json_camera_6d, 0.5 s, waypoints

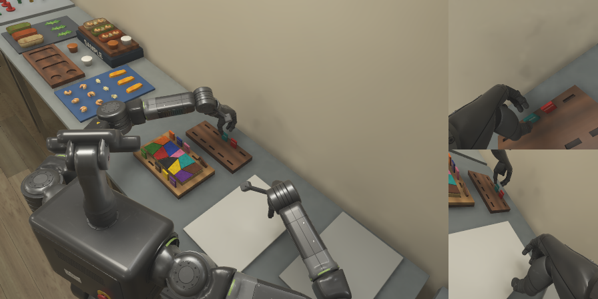R 153 178 1048, -7 68 73, 30 -68 67, 34, tips 15 13 124, 15 81 126, 6 43 74, -10 40 66, -22 39 60. L 5 -78 1326, -5 69 73, -72 48 -51, 25, tips 15 -27 125, 24 -67 125, 6 -67 125, -10 -40 66, -21 -39 59. Base. Camera 986, 6 -69 -73
{"right": {"position": [0.153, 0.178, 1.048], "rotation": [-0.951, -0.265, 0.161, 0.303, -0.679, 0.668], "gripper": 0.034, "thumb": [0.015, 0.013, 0.124], "index": [0.015, 0.081, 0.126], "middle": [0.006, 0.043, 0.074], "ring": [-0.010, 0.040, 0.066], "little": [-0.022, 0.039, 0.060]}, "left": {"position": [0.005, -0.078, 1.326], "rotation": [0.694, 0.549, -0.465, -0.718, 0.479, -0.506], "gripper": 0.025, "thumb": [0.015, -0.027, 0.125], "index": [0.024, -0.067, 0.125], "middle": [0.006, -0.067, 0.125], "ring": [-0.010, -0.040, 0.066], "little": [-0.021, -0.039, 0.059]}, "base": [0.000, 0.000, 0.000]}

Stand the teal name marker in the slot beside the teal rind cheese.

{"right": {"position": [0.153, 0.178, 1.048], "rotation": [-0.951, -0.265, 0.162, 0.303, -0.679, 0.668], "gripper": 0.034, "thumb": [0.015, 0.013, 0.124], "index": [0.015, 0.081, 0.126], "middle": [0.006, 0.043, 0.074], "ring": [-0.010, 0.040, 0.066], "little": [-0.021, 0.039, 0.060]}, "left": {"position": [0.005, -0.067, 1.337], "rotation": [0.694, 0.549, -0.465, -0.717, 0.478, -0.506], "gripper": 0.007, "thumb": [0.015, -0.036, 0.124], "index": [0.023, -0.057, 0.125], "middle": [0.006, -0.057, 0.125], "ring": [-0.010, -0.040, 0.065], "little": [-0.021, -0.039, 0.059]}, "base": [0.000, 0.000, 0.000]}
